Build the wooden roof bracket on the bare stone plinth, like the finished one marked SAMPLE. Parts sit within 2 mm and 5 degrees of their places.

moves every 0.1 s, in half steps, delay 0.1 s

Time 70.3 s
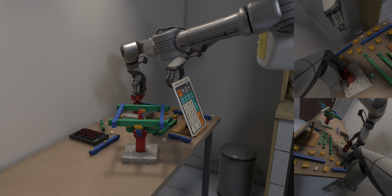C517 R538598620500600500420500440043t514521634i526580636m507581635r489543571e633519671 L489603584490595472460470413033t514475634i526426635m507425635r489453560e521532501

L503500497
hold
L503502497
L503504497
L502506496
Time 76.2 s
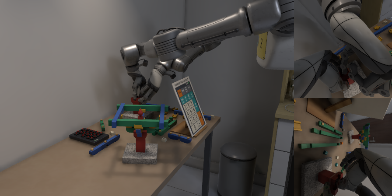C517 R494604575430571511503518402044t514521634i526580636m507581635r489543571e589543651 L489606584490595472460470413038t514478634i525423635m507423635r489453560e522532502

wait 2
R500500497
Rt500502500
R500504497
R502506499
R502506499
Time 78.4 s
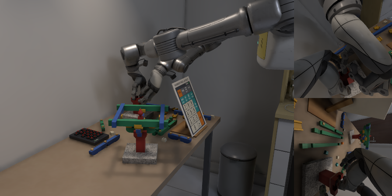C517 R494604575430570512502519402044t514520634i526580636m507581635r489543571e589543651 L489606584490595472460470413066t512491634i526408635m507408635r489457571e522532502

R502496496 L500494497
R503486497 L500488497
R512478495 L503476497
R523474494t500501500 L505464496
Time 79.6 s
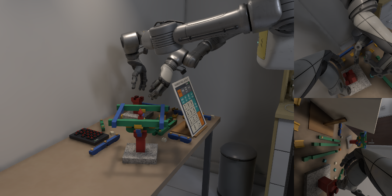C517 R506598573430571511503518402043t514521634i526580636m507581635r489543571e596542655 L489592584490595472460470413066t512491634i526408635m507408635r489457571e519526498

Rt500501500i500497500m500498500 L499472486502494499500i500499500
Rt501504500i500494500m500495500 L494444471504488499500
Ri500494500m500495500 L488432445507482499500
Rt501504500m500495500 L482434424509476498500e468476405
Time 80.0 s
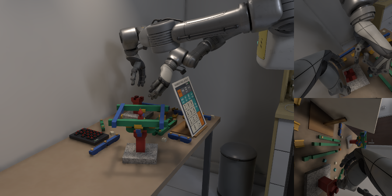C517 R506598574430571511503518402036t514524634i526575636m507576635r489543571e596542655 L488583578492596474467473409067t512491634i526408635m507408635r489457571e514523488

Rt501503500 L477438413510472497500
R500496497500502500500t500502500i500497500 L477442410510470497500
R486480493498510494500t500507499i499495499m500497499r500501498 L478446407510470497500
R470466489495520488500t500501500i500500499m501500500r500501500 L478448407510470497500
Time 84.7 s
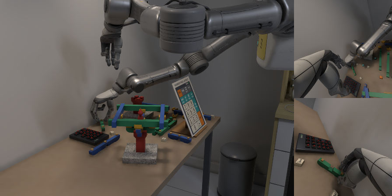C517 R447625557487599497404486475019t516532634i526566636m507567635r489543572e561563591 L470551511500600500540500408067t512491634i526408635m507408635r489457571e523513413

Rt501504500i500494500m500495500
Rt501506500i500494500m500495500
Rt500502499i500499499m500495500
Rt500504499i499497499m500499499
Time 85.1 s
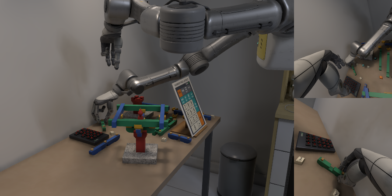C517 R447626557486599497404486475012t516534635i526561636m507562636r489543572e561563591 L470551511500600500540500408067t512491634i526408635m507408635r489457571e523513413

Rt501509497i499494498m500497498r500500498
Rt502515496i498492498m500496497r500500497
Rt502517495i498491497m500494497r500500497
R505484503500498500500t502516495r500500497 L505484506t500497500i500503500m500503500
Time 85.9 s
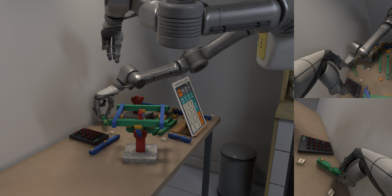C517 R449618558486599496406486469009t516535634i526560636m507561635r489543566e562561599 L471544514501600500538500407055t513485634i526414635m507414635r489457571e521510415

R551446549499460498500t501516496m500494498r500501497 L545554585500530487500t502490500i500511500m500510500
R552450548499460498500t501516496r500501497 L542566579500532487500t501491500i500505500m500505500
R553452545500460497500t501516495 L546572571498534488500t500497500i500504500m500504500
R554454546500460497500t501516495m499494497r500501498 L549574563498536488500t500497500e483536571
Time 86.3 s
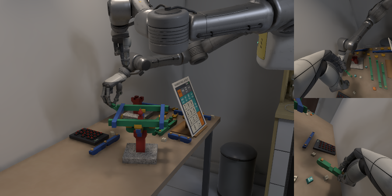C517 R459606568488599493418486444009t516535635i526560636m507561635r489544562e566554620 L481555532509600498517497401030t515473634i526427635m507427635r489457571e516516429

R555454548500460497500t501516495 L554576549497536487500t500498499i500503499m500502499
R558456551500460497500t501515495r500502499 L558578535495534488500t500499500i500501500m500501500
R560460554497460497500t501516495 L561580517495534488500t500499500i500501500
R556476549497466497500t501516495m500494497 L563580497495536488500t500495500i500502500m500502500r500500499
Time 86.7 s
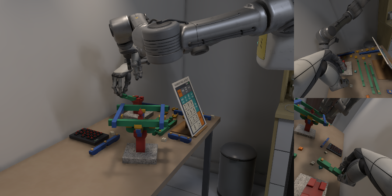C517 R470597578491599491438488423009t516535635i526560636m506561635r489546560e571545635 L492572543517598492489494401025t515470634i526429635m507429635r489457571e513525442

R541506534499478498500t501516495 L566578479494536489500t500499500i500499500m500499500r500500501
R522522518500488497500t501516495 L565574462491534489500t500501500i500499500m500499500
R511514507t501516495 L562572449491534489500r500500501
Rt501516495 L562570443491536489500
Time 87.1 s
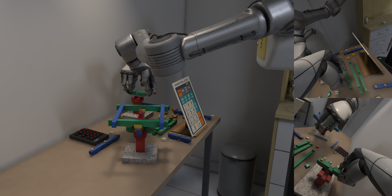C517 R479598586494599489452487413009t516535635i526560636m507561635r489547560e575543640 L506589539522596481463491408024t515469634i526429635m507429635r489457571e515534445

Rt501516495 L562570443491534492500
Rt501516495 L562570446491532492500
Rt501516495 L557576450489530493500e512530505
Rt501516495 L545574460491524495500e510528510
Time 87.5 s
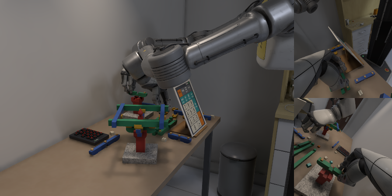C517 R479598586494599489453488413009t516535635i526560636m507561635r489547560e575543640 L519605527522593470440488421026t515470634i526429635m507428635r489457572e519542442

Rt501516495 L528562474495516497500
Rt501516495 L514542486496510498500
Rt501516495 L506518495
Rt501516495
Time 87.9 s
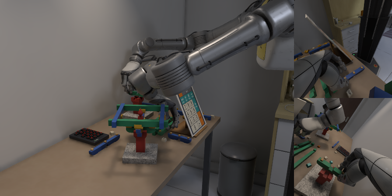C517 R479598586494599489453488413009t516535635i526560636m507561635r489547560e575543640 L526618520520590462429487430026t515470634i526429635m507428635r489457572e521547444

Rt500516495
R503498497t500516495
Rt500516495
Rt500516495
R502498496t500516495 L500498497
Rt500516495
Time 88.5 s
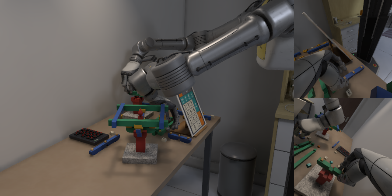C517 R479598586494599489453488413009t516535635i526560636m507561635r489547560e575544640 L526619520520590462429486431026t515470634i526429635m507428635r489457572e521547444

Rt500516495
R502498499t500516495
Rt500516495
Rt500516495 L502500499
Rt500516495 L502512499
Rt500516495 L503528500
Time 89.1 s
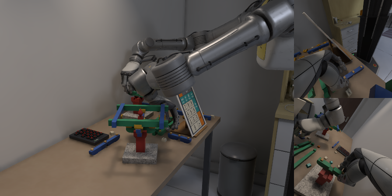C517 R479598586494599489453488413009t516535635i526560636m507561635r489547560e575544640 L525619520520590462429486431026t515470634i526429635m507428635r489457572e521547444

Rt500516495 L503532500
Rt500516495 L500526500
Rt500516495 L502514499
Rt500516495
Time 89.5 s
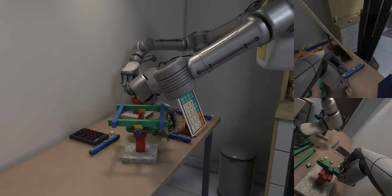C517 R479598586494599489453488413009t516535635i526560636m507561635r489547560e575544640 L525625520520590462429486431026t515470634i526429635m507428635r489457572e523550446

Rt500516495m500495498
Rt500516495 L502498499
Rt500516495 Lt500499500i500501500m500501500
R503502500502504499500t500516495 Lt501496500i500504500m500505500
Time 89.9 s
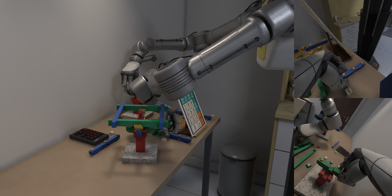C517 R479598586494599489453488413010t516535635i526560636m507561635r489547560e575544640 L525626520520590462429486431026t515470634i526429635m507428635r489457572e523551446

R503506500502508496500t500516495
R503506500502508496500t500516495 Lt501496500i500505500m500505500
R503506500t500516495 Lt500497500i500505500m500505500
R502508499t500516495 Lt500497500i500505500m500505500
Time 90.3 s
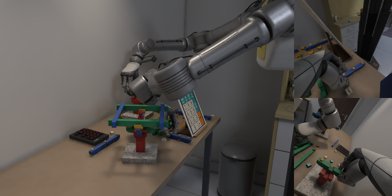C517 R479599586496599490448490415010t516535635i526560636m507561635r489547560e575544640 L525626520520590462429486431016t516466634i526434635m507434635r489457572e523551446

R502510499t500516495 Lt500497500i500505500m500505500
R502510499t500516495 Lt500501500i500501500m500505500
R502508499t500516495 Lt500496499i499502499m500502499r500500499
R502504499500496500500t500516495 Lt501490497i499504498m500503498r500500497
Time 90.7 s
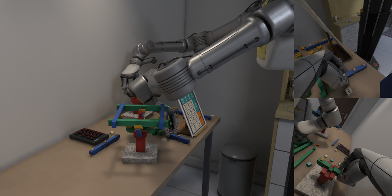C517 R479602586496599490448490415010t516535635i526560636m507561635r489547560e575545639 L525626520520590462429486431013t516467634i526437636m507439636r489457572e523551446

R502500496500492500500t500516495 Lt502484495i499506498m500504497
R502498496500492500500t500516495 Lt501486496i499506498m499505497r500500497
Rt500516495 Lt501487496i499507498m499507497r500500497
Rt500516495 Lt501488497r500500497
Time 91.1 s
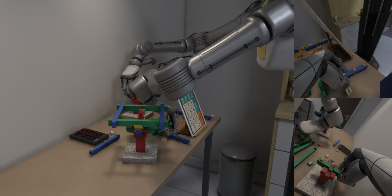C517 R479603586497599490452490413009t516535635i526560636m507561635r489547560e574545638 L525626520520590462429486431010t516463634i526437635m507438635r489456568e523551446

Rt500516495 Lt501488497r500500497
Rt500513496i499493498m499495498 L502496499t501488497r500500497
Rt500505499i500497499m500498499 L500472500t501487496r500499497
Rt500499500i499500500m500501500 L494444499t501487496r500499497
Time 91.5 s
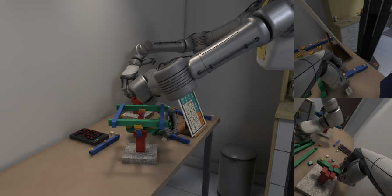C517 R479603586497599490452490413010t516535635i526560636m507561635r489547560e574545638 L525626520520590462429486431010t516464634i526437635m506438635r489456565e523551446

Ri499501500 L479428499502488499500t501487496
Rm500501500 L462428501502476499500t501487496r500499498
Rt500499500i500501500m500501500 L447440502502468499500t500487496
Rt500498500i500503500m500503500 L439454501500464497500t500487496r500499499
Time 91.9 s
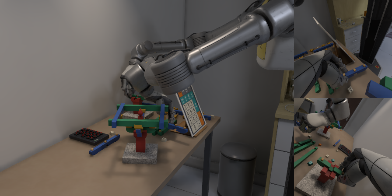C517 R479602586497599490452490413013t516533635i525562636m507563635r489547560e574545638 L519610521524591465438487423010t516463634i526437635m506438635r489455561e520543441

Rt499494499i500508499m500506500r500499503 L435468500500464497500t500487496r500499499e492476494
R502494499i500510499m500508500r500499505 L435476500502464499500t500487496
R503474500t500497500i500507500r500499506 L436482501503462500500t500487496
R507448502500502500500t500501500i500503500r500499506 L438486500500462500500t500487496
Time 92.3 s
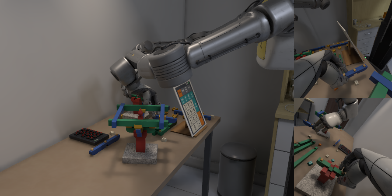C517 R479602586497599490452490413024t515529634i525569636m507568635r489546563e574545638 L507604521533590473458489410010t516463634i526437635m506438635r489454560e519539439

R528440518502508499500r500499505 L440486503500464500500t500487496
R555448538504514499500r500498504 L441484507503464500500t500487496
R572464552504516499500e566476565 L443482513503464500500t500487496
R578478557503516497500r500499502 L448484519501464502500t500487496
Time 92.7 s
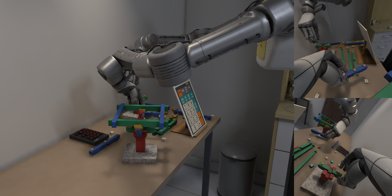C517 R487591591496600493446492416026t515530634i525572636m507572635r489544570e584539650 L492601523541590486488490401010t516463634i526437635m506438635r489454560e518538438

R581490557503518497500r500500501 L454484525501464502500t500487496
R581494557503520497500 L459482532503464500500t500487496
R580494559503520497500 L467480538503464500500t500487496e493490514
R580496559505520496500 L474480544501462502500t500488496
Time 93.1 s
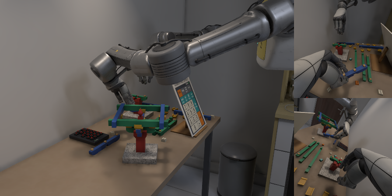C517 R504588604497600496435495425026t515530634i525572636m507572635r489543571e604535662 L482598530544590498514491401010t516463634i526437635m506438635r489454560e517536440

R581496557505520496500 L485482551503462503500t500488496
R580500556502518496500 L493484555503464503500t500488496
R576508554502516496500 L502484556501464502500t500488496
R569518549503514497500 L507484559501462502500t500488496
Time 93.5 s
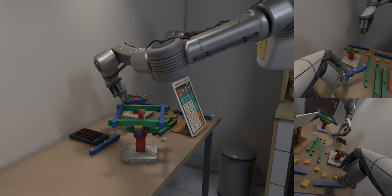C517 R519588616498600498425497434026t515530634i525572636m507572635r489543571e619530667 L478595540542590509538492408010t516463634i526437635m506438635r489454560e517536441

R549526534503510497500 L511486561504462502500t500488496
R529532520502506499500 L514486561504464502500t500488496
R512522505 L515490563501464502500t499488496
R504508499502502499500 L516490567503464503500t499488496
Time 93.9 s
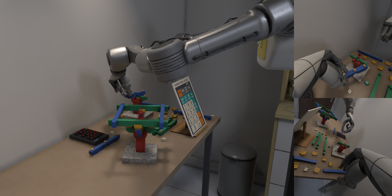C517 R530594624499600500420499440026t515530634i525572636m507572635r489543571e631527670 L479591555537590523564493424010t516464634i526437635m506438635r489454560e517538445

L519496570504464502500t499488497
L522506570504464502500t499488497
L518522553501474502500t499488496
L510534531501484502500t499487496m500506497
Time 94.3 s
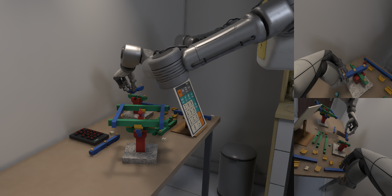C517 R530595624500600500420500440026t515530634i525572636m507572635r489543571e631527670 L482591569530590532581495441010t516464634i526437635m506438635r489454560e519545453

L506526511t499487496
Lt499488496
L503500497t499488496
Lt499488496
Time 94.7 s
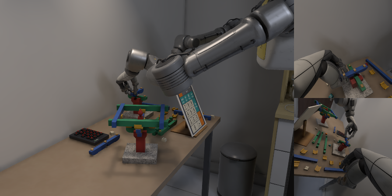C517 R530595624500600500420500440026t515530634i525572636m507572635r489543571e631527670 L482596573527590535585495447010t516464634i526437635m507438635r489454560e521551457

Lt499488496
L503500497501498502500t499488496
L505504496501496502500t499488496
L505506496t499488496
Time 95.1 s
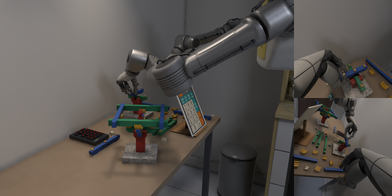C517 R530595624500600500420500440026t515530634i525572636m507572635r489543571e631527670 L483597573526590535585496448010t516464634i526437635m507438635r489454560e522552457

L502506496t499488496
L500508497t499488496
L502510499t499488497
L502510499t499488497
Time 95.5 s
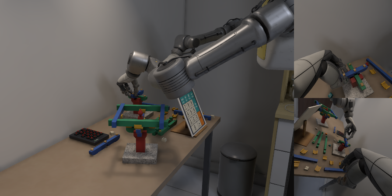C517 R530595624500600500420500440026t515530634i525572636m507572635r489543571e631527670 L483598573526590536585496448010t516464634i526437635m507438635r489454560e523553457

L503510497t499488497
L503512497t499487496
L500512497t499487496
Lt499487496
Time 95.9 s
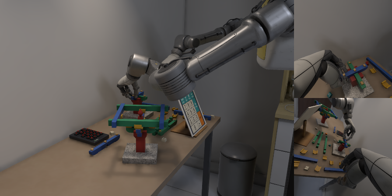C517 R530595624500600500420500440026t515530634i525572636m507572635r489543571e631527670 L483601573526590536585496448010t516464634i526438635m507438635r489454560e524555458

L500502497500502500500t499487496
Lt499487496
Lt499487496
L502498499t499487496
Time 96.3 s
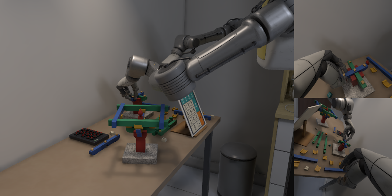C517 R530595624500600500420500440026t515530634i525572636m507572635r489543571e631527670 L483602573526590535585496447010t516464634i526438635m507438635r489454560e524554458

Lt499487496
Lt499487496
Lt499487496
L502490499t499487496
L502482499t499487496
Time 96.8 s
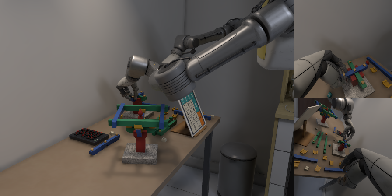C517 R530595624500600500420500440026t515530634i525572636m507572635r489543571e631527670 L483602573526590535585496447010t516464634i526438635m507438635r489454560e524554458

L502478496t499487496
L502478496t499487496
L502480499t499487496e490482503
L502480499t499487496e490482503
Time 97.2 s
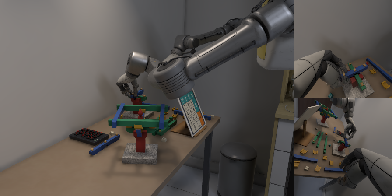C517 R530595624500600500420500440026t515530634i525572636m507572635r489543571e631527670 L483598573526590535585496447010t516464634i526438635m507438635r489454560e523553457

L502486499t498487496
Lt498487496
Lt498487496
Lt498487496
Lt498487496
Lt498487496
L502498496t498487496
Lt498487496
L502496496t498487496
Lt498487496
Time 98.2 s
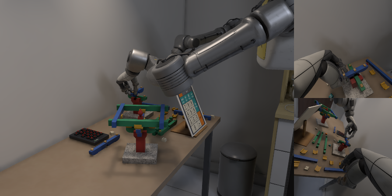C517 R530595624500600500420500440026t515530634i525572636m507572635r489543571e631527670 L483596573526590535585496447010t516464634i526438635m507438635r489454560e521551457

L502498496t498487496
Lt498487496
L502500499497500503500t498487496
L503504500492500506500t498487496
L503506500492500506500t498487496
